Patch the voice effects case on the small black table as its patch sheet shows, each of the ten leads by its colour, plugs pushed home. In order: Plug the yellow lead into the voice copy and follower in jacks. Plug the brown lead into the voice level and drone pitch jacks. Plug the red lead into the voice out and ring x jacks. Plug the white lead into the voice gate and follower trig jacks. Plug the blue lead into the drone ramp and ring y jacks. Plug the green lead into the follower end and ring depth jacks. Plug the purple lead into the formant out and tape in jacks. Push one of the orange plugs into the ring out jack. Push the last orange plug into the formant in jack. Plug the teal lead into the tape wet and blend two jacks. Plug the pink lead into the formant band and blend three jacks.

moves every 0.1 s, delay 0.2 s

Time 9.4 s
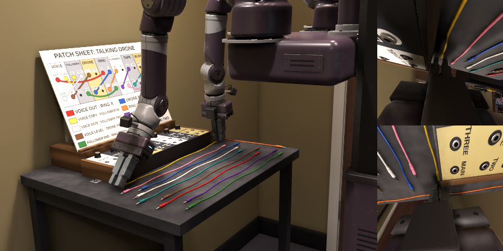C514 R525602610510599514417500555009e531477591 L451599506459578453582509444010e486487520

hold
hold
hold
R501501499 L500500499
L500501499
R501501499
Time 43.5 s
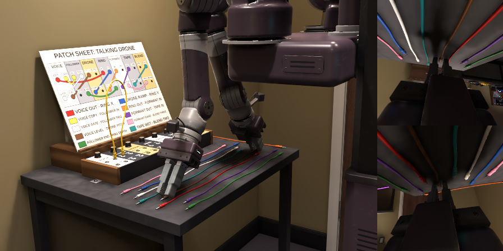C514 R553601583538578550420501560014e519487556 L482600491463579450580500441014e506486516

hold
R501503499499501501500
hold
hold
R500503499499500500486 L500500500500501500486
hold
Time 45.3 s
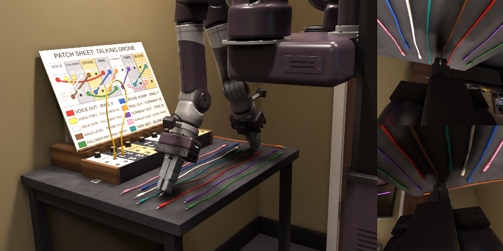C514 R551597582529586541420498560006e525476562 L481596491467586461580503440006e503476508

R486484497483498504500 L490484500510501489500
R483486496482497503500 L488486501510501488500
R482487495482496503500 L486487501510501487500
R479488494483497504500 L485488501510501488500
R477490494484498506500 L485489501511501489500
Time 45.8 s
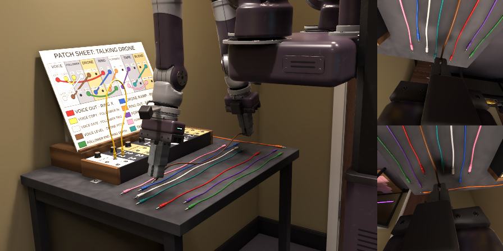C514 R543588581520597513418509556006e529461575 L475587491486597480580499440006e489462496

R476491493485499509500 L484491501512500490500
R476492492487501511500 L484492502513499492500
R477493492489504512500 L485493502514497495500
R478494491491507514500 L486494501514495496500
R480495492494509515500 L487494501514493498500
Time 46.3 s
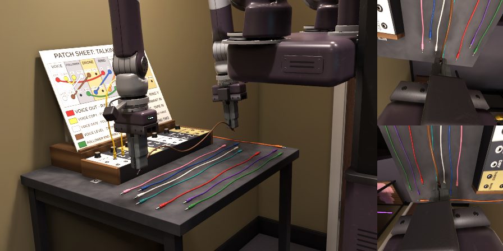C514 R530583577505599487415511552006e530455584 L467582492505600502579497439006e469455487

R481496493495511515500e511502502 L488495502514492499500
R483497493496512514500e506504504 L488495503514491500500
R485498494497513513500 L489497503513490500500
R486498494497513513500 L491497503513489500500
R487498494497514513500 L492497502512488501500
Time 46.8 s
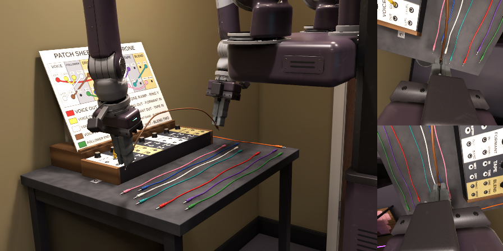C514 R519581573476595479426496567006e535456585 L460579493506596529587509452006e463456474

R488499495498515512500 L493498502512488501500
R489499495498515511500 L494498502511488501500
R489499494497515511500 L495498502510487500500
R490499494496515510500 L495498503510487500500
R490500494496515510500 L496498503510487500500
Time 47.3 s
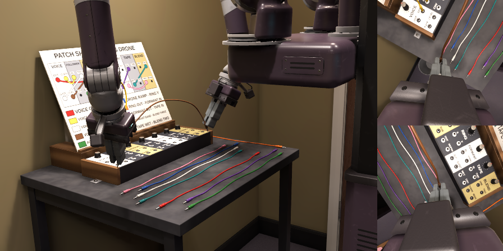C514 R511580571451586486449485585006e535462583 L455578494497587549595517475006e462460465

R491500493496516510500 L496498503510486500500
R491499492496516509500 L498499503510486499500
R492499492495515509500 L498499503510487499500
R492500492494515509500 L499499503509487498500
R492500493494515509500 L500499503509486497500
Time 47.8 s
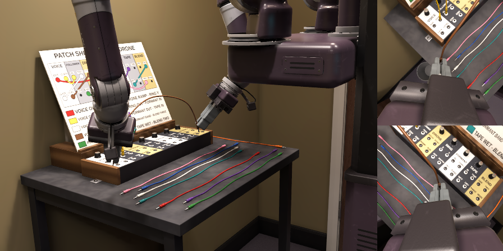C514 R506580567434575497479485597006e530470577 L453578496484576562598518504006e461466459

R492499491493514508500 L502499505510487497500
R490499489493513508500 L502499506510488496500
R484500484494510507500 L503499508509489496500
R479500478495507505500 L506499512508490496500
R472500476 L510499520506492497500
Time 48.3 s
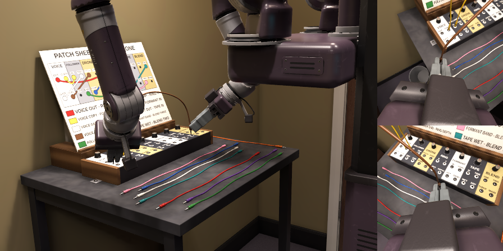C514 R500580562424564508507496600006e523477563 L452578498473566570595508530006e461472457

R467500477499501501500 L514499527504495498500
R464500484 L515500533502498499500
R463500493 L511501536
R462501499 L503502536
R463501502 L496503533
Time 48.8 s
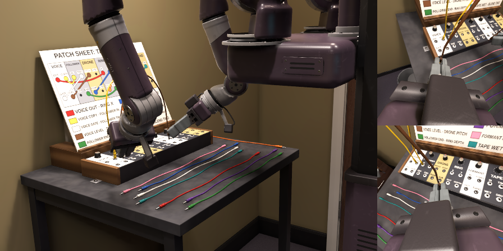C514 R481581552422562510512500599006e518476547 L458578512468562572592500540006e462476475

R468503503 L494505526
R476504503 L494506519
R486506502 L496506511
R494506501 L500506505
R499505501 L501505501
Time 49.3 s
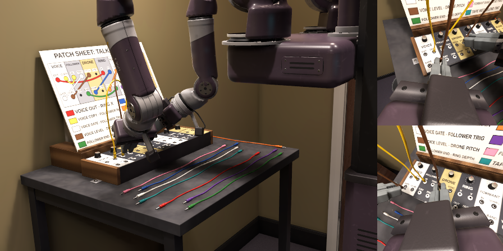C514 R464583553422562509512500599006e516479547 L455581527469561572592500540006e464479489

R501503500 L501503500
hold
hold
hold
hold
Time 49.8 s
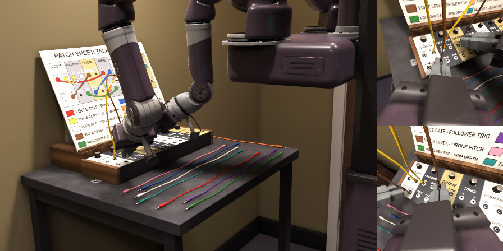C514 R462586553422562509512500599006e515481547 L455584528468561572592500540006e464480489

hold
hold
hold
R502499501
hold
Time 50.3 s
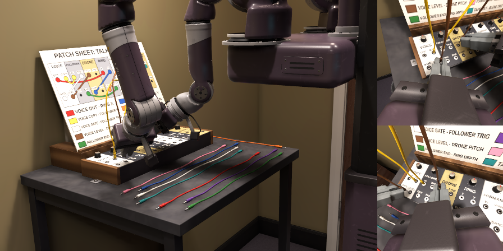C514 R463585553422562509512500599006e515480547 L455584528468561572592500540006e464480489

hold
hold
hold
R502501500 L501502500
R503504500 L501506500500500501500
R503505500 L501506500
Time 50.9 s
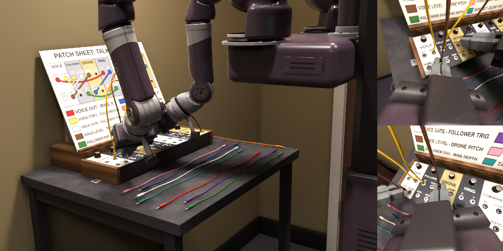C514 R463586553422562509512500599006e515481547 L455584528468561572592500540006e464481489

R502504500 L501504500
R501502501 L502501501
hold
R500501501 L501500502
R499501500 L500500502
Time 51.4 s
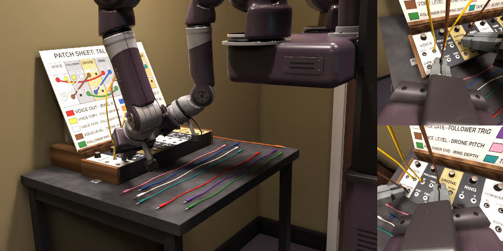C514 R463587553422561509512500599006e515483547 L455586528468561572592501540006e464483490

R499501498 L499499501
R501500498 L499499499
R503499499 L500499498
R504499500 L502499497
R504499501 L503499498
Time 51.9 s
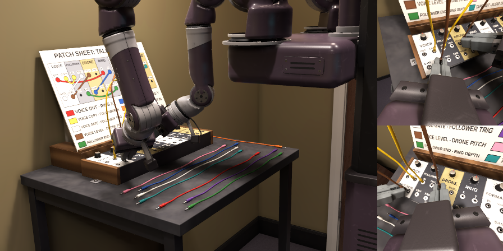C514 R463588553422562509512500599006e515483547 L455586528469561573592500539006e464483489

R504499503 L504499499
R502499503 L504500501
R501500503 L503500502
R501501501 L502501501
R501502500 L501502500
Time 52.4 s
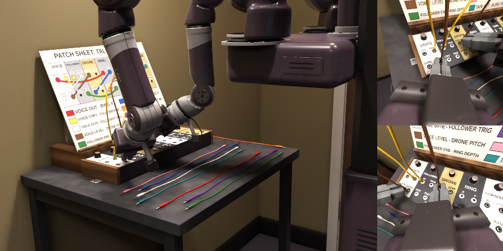C514 R463588553422562509511500599006e515483547 L455586528467561572592501540006e464484490

hold
hold
R502500500
hold
hold
R502501500500500497500 L502501500498500499500
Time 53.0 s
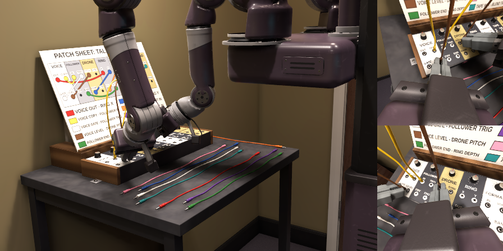C514 R463588553422561509512500599006e515483547 L455587528468561573592501540006e464484489

R502501500499500495500 L502502500495500498500
R503501500499500490500 L502501500490500496500
R504500500499500485500 L502500499486500494500
R504500500498500483500 L502499498484500493500
R503498501498500483500 L502498498484500493500
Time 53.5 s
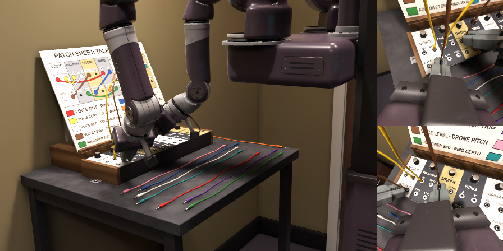C514 R463589553431572509512499599006e515478547 L455587528472572563592501540006e466478494

R503497501498500484500 L502498498485499493500
R503497501499500484500 L501498499485499493500
R503497501499500484500 L502497499484500493500
R502497501499501486500 L502497499485500494500
R502497501500501492500 L502497499491500497500
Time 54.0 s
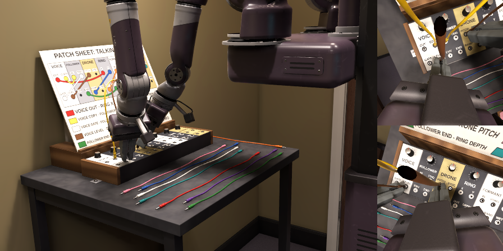C514 R464588553458590505511500599006e514471548 L455587527483591538592500540006e470466502

R502497501500500498500
hold
hold
hold
hold
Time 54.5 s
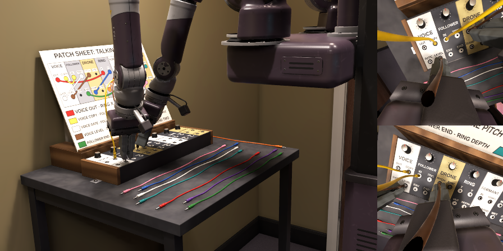C514 R464588553465593504512500599006e514470548 L455586527485594531592501540006e472464504

R501499500500500502500 L501499500502500501500
R501500500501500503500 L502500500505500502500
R501503500 L502503500503500502500
R501506500500500499500 L501506500500500500500
R502509500499500498500 L501508500498500499500
R503511500499500498500 L502508499497500498500
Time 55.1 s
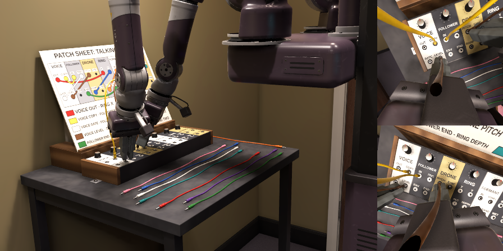C514 R465588553462592505512499599006e514471547 L456587527483592535592502540006e471466503

R503512500500500499500 L502508499499500499500
R504510500500500501500 L502506498502500501500
L502505498500500500500
R504507500500500497500
R503503500 L502502499497500498500
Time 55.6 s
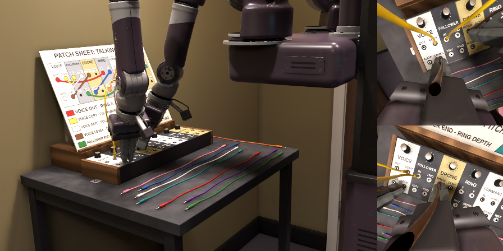C514 R464590553460591505512500599006e514473547 L456588527482591537592502540006e470467503

R502499500 L501500500
hold
R502499500
hold
hold
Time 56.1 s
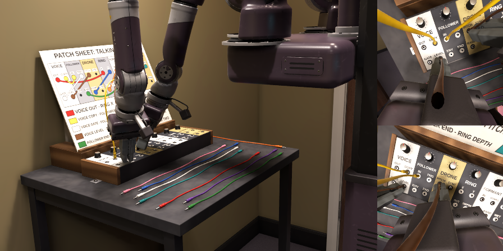C514 R464590553463593505512500599006e514472547 L456588527484592535592501540006e471466503

R502499500500500499510 L501500500500500500510
R502499500500500499509 L501500500500500500509
hold
L502499500
R502498500 L502498498
